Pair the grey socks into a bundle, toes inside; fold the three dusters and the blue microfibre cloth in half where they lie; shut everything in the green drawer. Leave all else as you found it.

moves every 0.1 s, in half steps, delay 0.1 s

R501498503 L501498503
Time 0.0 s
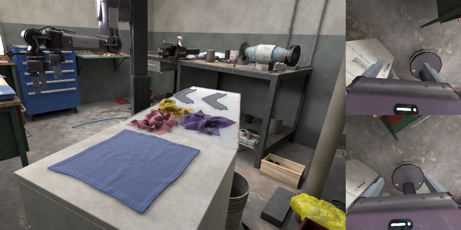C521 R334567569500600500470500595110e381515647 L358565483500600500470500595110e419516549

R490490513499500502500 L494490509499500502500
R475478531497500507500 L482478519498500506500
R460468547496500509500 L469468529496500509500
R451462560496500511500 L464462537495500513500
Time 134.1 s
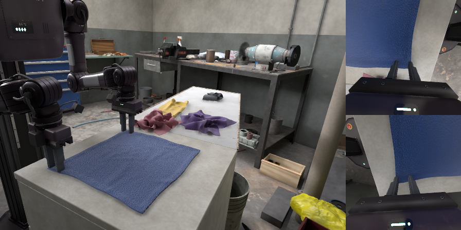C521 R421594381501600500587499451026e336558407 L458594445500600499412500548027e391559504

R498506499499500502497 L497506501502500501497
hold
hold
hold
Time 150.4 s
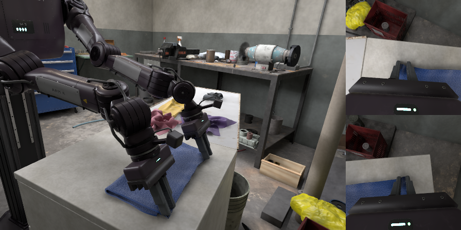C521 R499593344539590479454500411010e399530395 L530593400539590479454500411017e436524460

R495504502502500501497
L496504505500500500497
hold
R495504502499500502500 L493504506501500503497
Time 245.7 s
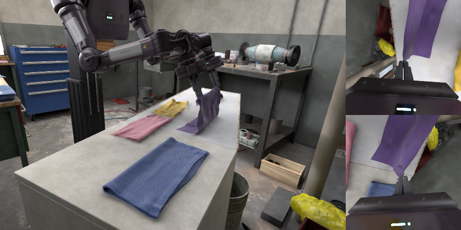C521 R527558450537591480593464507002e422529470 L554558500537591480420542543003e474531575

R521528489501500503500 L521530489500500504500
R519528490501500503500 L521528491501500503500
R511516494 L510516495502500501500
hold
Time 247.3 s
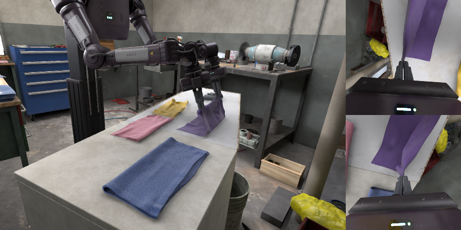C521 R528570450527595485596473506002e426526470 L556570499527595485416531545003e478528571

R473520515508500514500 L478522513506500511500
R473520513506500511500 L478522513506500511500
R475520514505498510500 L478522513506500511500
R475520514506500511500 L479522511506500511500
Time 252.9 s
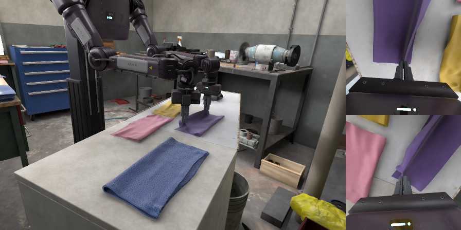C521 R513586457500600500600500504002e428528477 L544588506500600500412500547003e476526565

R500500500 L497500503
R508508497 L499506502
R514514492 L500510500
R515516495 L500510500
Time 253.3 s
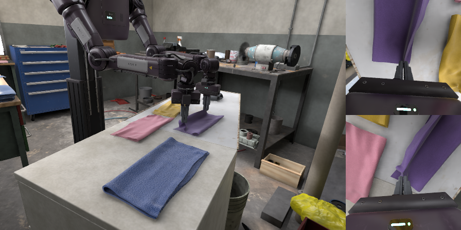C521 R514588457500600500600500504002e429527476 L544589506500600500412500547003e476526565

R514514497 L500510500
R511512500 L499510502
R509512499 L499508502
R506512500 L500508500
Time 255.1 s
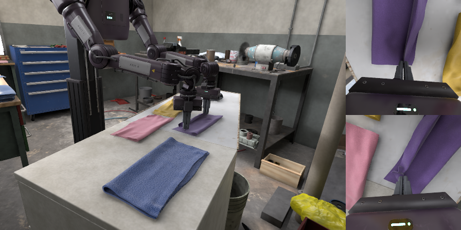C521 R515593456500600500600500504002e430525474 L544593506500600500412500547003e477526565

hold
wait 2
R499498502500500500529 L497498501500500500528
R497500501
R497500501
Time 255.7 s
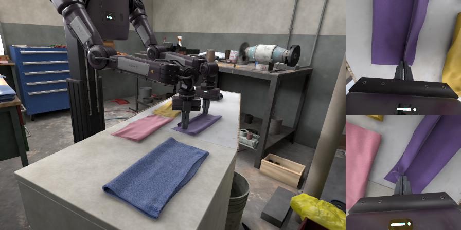C521 R514593456500600500600500504002e429526474 L543593506500600500412500547003e477526566

R497500501
hold
hold
hold
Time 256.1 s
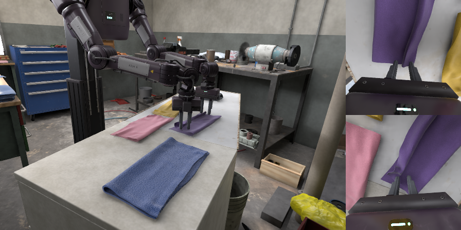C521 R514593456500600500600500504031e429526474 L543593506500600500412500547031e477526566

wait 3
R495498502
R493498502 L497498503
R493498502 L494498504
R491498501 L492498503
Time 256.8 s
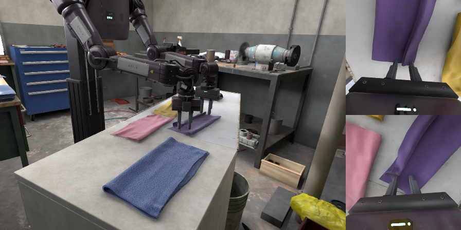C521 R514593456500600500600500504031e428527475 L543593506500600500412500547031e476527566

R491498501 L492498503
hold
R496498500
hold
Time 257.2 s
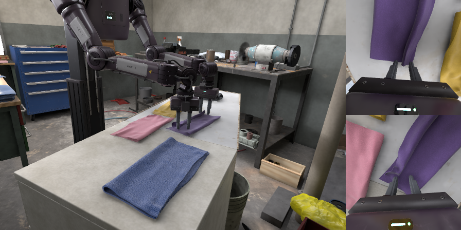C521 R513593456500600500600500504031e427527475 L542593506500600500412500547031e475527566

hold
R497480501 L497480501
R497462501 L497462501
R499454502 L497452503
R497454503500502500500 L497452503
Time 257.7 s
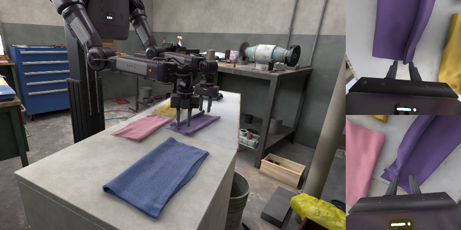C521 R513588456500600500600500504031e428528477 L542588506500600500412500547031e474528566

R493450502498512495500 L494452504498500495500
R487450499495524490500 L489450511495500491500
R475448497496530488500 L483448521494500489500
R467446498496530488500 L479446526494500487500
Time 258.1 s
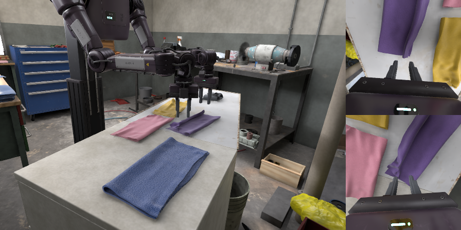C521 R511579456504600498600496494031e425530481 L541579508504600498412504547031e471530567

R461444495496530488500 L477446532495500490500
R461448495495528490500 L476448534495500490500
R474468496498518495500 L485468522
hold
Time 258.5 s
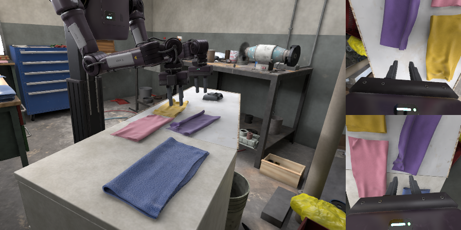C521 R504567455513599493595486472031e417535488 L537567514513599493413514547031e462535571

R501500498500500500500
L501500498
hold
L495496502
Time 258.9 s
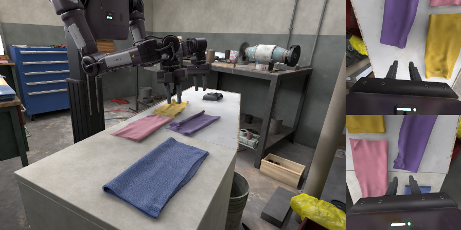C521 R503566455513599493594485470031e417535488 L537566515513599493413515546031e461535572

hold
R497498503
hold
hold
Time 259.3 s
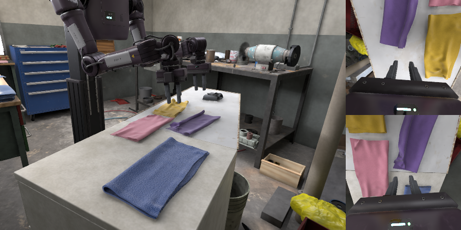C521 R502566455513599493594485470031e416535489 L536566515513599493413515546031e461535572

hold
hold
Re498502493
hold
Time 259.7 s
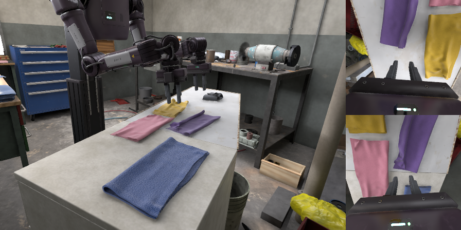C521 R503566455513599493594485470031e416535489 L536566515513599493413515546031e461535572

Re494502489
hold
hold
hold
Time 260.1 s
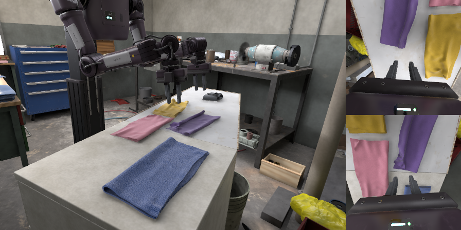C521 R503566455513599493594485470031e415536487 L536566515513599493413515546031e461535572

B500501500
B500508500
B500520500
B500532500
B500542500
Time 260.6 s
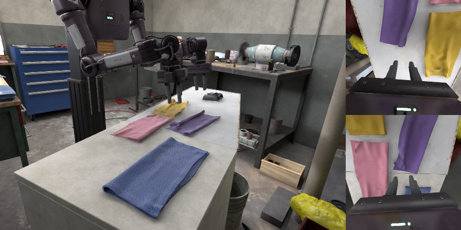C521 R505566459513599493594485470031e418536494 L538566519513599494413515547031e465535578

B500549500
B500555499
B500558499
B500558499
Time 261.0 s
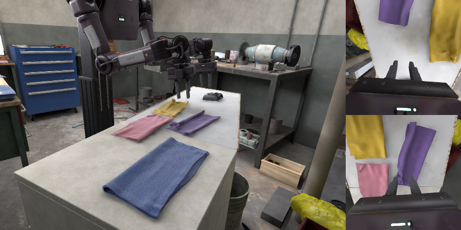C521 R514566477513599493594485470031e426536509 L548566537513599493413515547031e473535594

B500556500
B500552500
B500544499
B500535499
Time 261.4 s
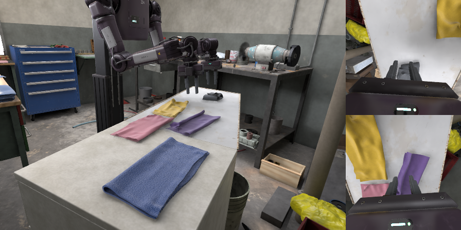C521 R526566499513599492594485470031e438536531 L560566559513599493413515547031e484535615

B500524500
R494500493 B500512500
hold
hold
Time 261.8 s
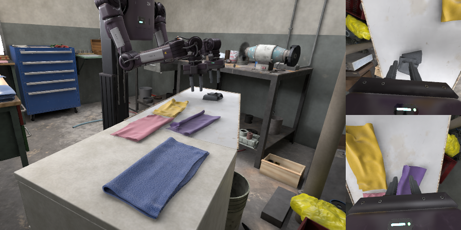C521 R531566509513599492594485470031e443536541 L565566569513599493413515547031e490535625

hold
hold
hold
hold
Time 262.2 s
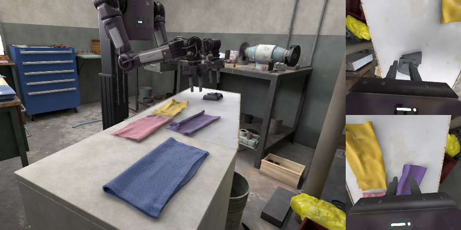C521 R530566508513599493594485469031e443536541 L564566568513599493413515547031e490535625

hold
hold
L497500501500500500540
L501508513501504503540
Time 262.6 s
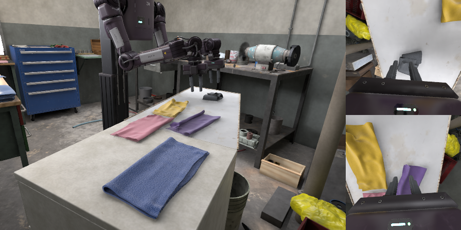C521 R531566509513599493594485469031e443536541 L565566568513599493413515547031e490535625

L504516523502506505540
L504520527504508506540
L504520527504508506540
L506520528504508506540
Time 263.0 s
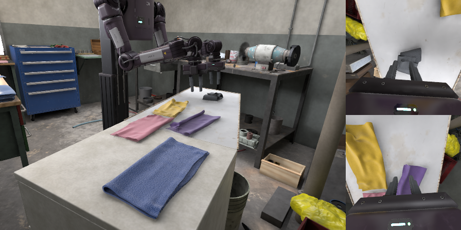C521 R531566509513599493594485469031e443536541 L566569572510599495415511551039e490535625

L504518527504508506540
L504520527504508506540
L506520528504508506539
L506520528503508508500
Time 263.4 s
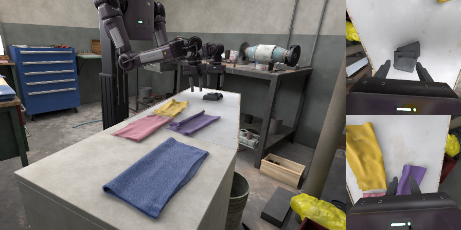C521 R531566509513599493594485469031e443536541 L567574578505600497417505556075e491535626

L503518525504506506500
L500510515503504503500
hold
hold
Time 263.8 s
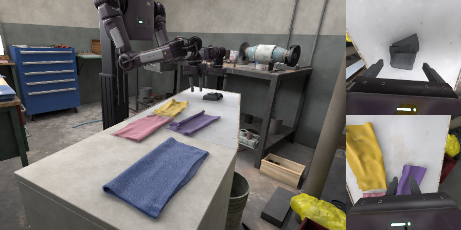C521 R531566509513599493594485469031e443536541 L569578583500600500420500560110e492535626

hold
L498514499
L497530501
L499536502
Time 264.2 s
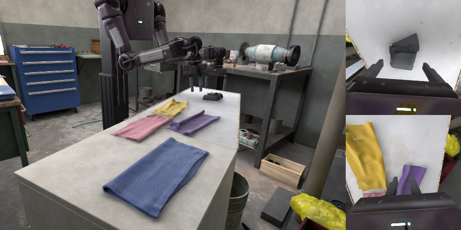C521 R531566509513599493594485469031e443536541 L569579583500600500420500560110e492535627

L499536502
L498534499
L497534501
L497534501
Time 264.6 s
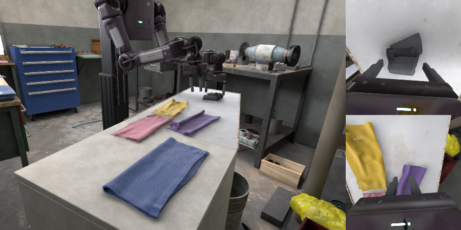C521 R531566509513599493594485469031e443536541 L569588583500600500420500560110e494535630

L498534499
L499520502
hold
hold
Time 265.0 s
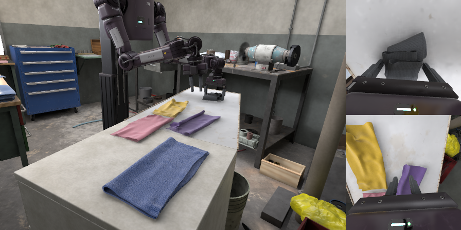C521 R531566509513599493594485469031e443536541 L569594583500600500420500560110e495535632

hold
hold
L498498499
L499498497
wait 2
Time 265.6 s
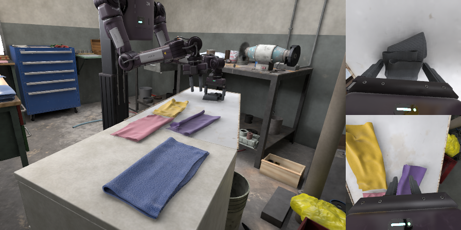C521 R531566509513599493594485469031e443536541 L569594583500600500420500560110e495535632

hold
L497498501500500500497
hold
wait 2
L498498499500500500497
